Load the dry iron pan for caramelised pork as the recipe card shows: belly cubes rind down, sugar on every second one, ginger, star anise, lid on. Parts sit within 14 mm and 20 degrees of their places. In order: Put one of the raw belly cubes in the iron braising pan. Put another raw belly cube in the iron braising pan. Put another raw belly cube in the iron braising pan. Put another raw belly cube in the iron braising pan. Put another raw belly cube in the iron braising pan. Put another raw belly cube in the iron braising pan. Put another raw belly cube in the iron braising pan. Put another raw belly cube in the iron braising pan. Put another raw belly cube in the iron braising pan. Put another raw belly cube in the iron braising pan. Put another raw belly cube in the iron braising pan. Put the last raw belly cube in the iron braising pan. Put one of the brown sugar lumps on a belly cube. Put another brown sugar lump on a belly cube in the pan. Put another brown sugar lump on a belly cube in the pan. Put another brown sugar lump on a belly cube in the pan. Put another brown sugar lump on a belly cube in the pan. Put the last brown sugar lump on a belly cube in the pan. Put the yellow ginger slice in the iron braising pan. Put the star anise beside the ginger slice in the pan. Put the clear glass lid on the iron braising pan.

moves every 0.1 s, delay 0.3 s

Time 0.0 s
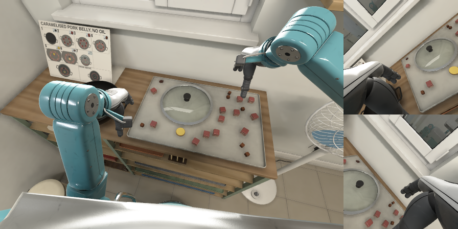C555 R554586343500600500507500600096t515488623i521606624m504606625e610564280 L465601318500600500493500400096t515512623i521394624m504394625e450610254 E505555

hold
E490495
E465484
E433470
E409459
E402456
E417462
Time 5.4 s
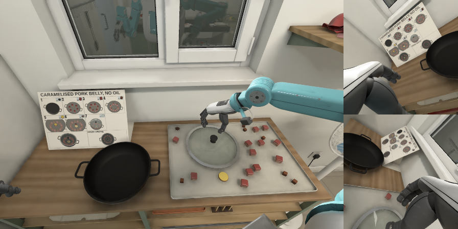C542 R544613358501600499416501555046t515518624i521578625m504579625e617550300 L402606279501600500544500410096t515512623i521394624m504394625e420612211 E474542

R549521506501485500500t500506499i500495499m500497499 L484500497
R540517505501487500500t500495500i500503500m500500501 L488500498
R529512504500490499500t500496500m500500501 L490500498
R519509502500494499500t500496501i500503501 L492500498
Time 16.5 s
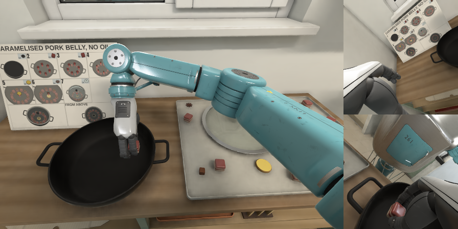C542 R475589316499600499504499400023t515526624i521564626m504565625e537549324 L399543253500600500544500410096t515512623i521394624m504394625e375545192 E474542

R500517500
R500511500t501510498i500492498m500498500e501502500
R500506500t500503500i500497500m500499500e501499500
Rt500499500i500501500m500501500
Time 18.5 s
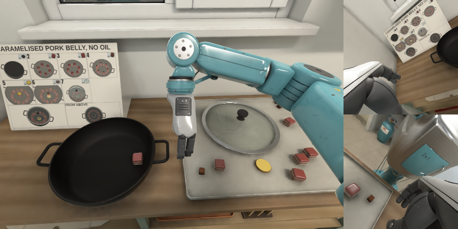C542 R512582314500600510498510400039t515520625i521574626m504574625e577547325 L398544253500600500544500410096t515512623i521394624m504394625e375546192 E474542

R524510498
R513510499
R505506500
R502502500500500500500
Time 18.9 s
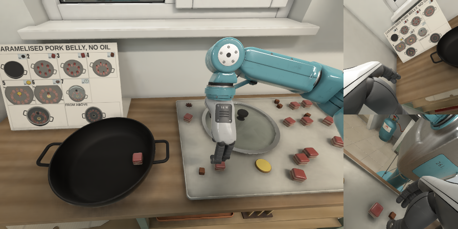C542 R532585313500599514494514401039t515520625i521574626m504574625e597546316 L398543253500600500544500410096t515512623i521394624m504394625e375546192 E474542

hold
hold
hold
R500507500
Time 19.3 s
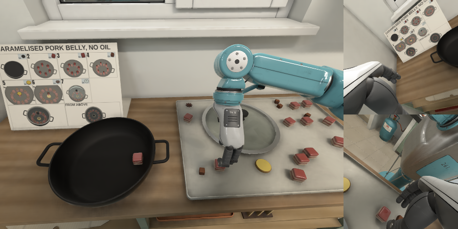C542 R536587313501599514494514401039t515520625i521574626m504574625e600547314 L398543253500600500544500410096t515512623i521394624m504394625e375546192 E474542

R501514500
R502522500
R502526499
R501526499
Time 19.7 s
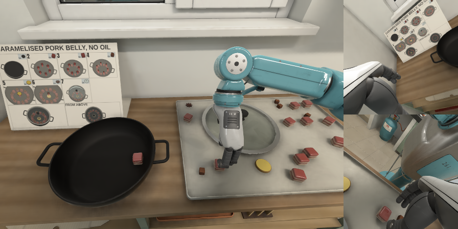C542 R536590313501599514494514401039t515520625i521574626m504574625e600547314 L398543253500600500544500410096t515512623i521394624m504394625e375546192 E474542

R501522500t500503500i500496500m500497500
R501516500t500506500i500494500m500495500
R500510500i500494500m500495500
R500505500t500505500i500494500m500495500
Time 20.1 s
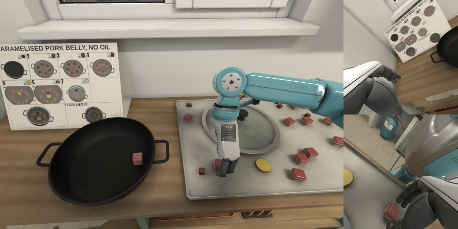C542 R537600313501599514494514401039t515520625i521574626m504574625e601551313 L398543253500600500544500410096t515512623i521394624m504394625e375546192 E474542

Rt500504500i500494500m500495500
Rt500499500i500499500m500495500
R500498500t500504499i500497499m500499500
R500491500t500510498i500494498m500499499
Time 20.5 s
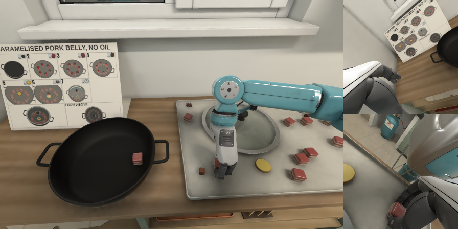C542 R537604313501599514494514401027t515525625i521567626m504568625e601553312 L398543253500600500544500410096t515512623i521394624m504394625e375546192 E474542

R499481501t501515496i500491497m501498498
R492468503500501500500
R483459505500503500500t501514497i499490498m500495499e483487513
R467463509500505500500m500495499e470488520
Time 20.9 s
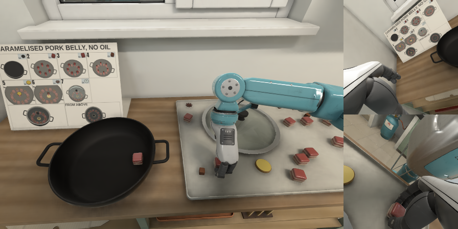C542 R537601313501599514494514401025t515526624i521566626m504567626e601552312 L398543253500600500544500410096t515512623i521394624m504394625e375546192 E474542

R454473513500507500500t501512497e459492523
R446483516500509500500
R444490517500510500500
R443496517500510500500
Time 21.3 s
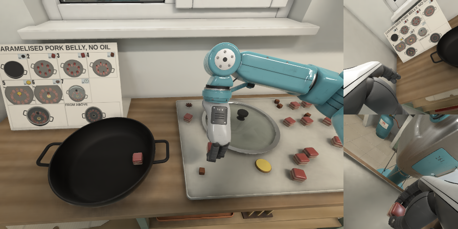C542 R527586315501599514488514402023t515527624i521565626m504567625e594547318 L398543253500600500544500410096t515512623i521394624m504394625e375545192 E474542

R442499517500509501500
R441501517501509501500e448495507
R442502517501510500500e447493503
R444503517501510500500
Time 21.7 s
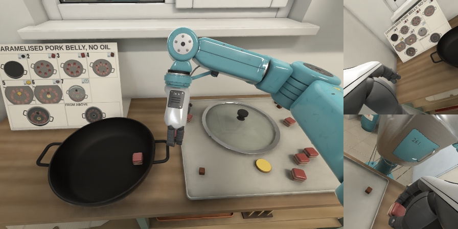C542 R503582322504599513475513404023t515527624i521565626m504566625e573546325 L398543253500600500544500410096t515512623i521394624m504394625e375545192 E474542

R446504516501509501500
R454506514501507501500
R463507512501506501500
R475508509501505501500
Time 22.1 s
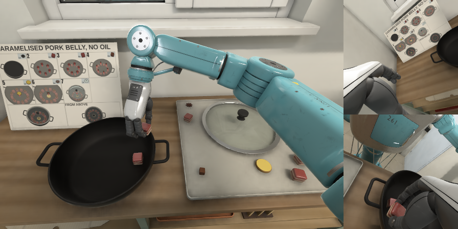C542 R479582329506599512462513409023t515527624i521565626m504566625e550544327 L399543253500600500544500410096t515512623i521394624m504394625e375545192 E474542

R485508505
R494506502
R498503501
hold
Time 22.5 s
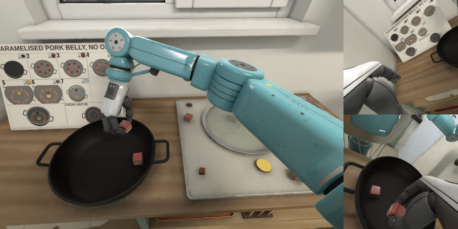C542 R465585333507599512455513412023t515527624i521565626m504566625e533543323 L399543253500600500544500410096t515512623i521394624m504394625e375545192 E474542

Rt502513497
hold
R500504500
R500510500
R500518500
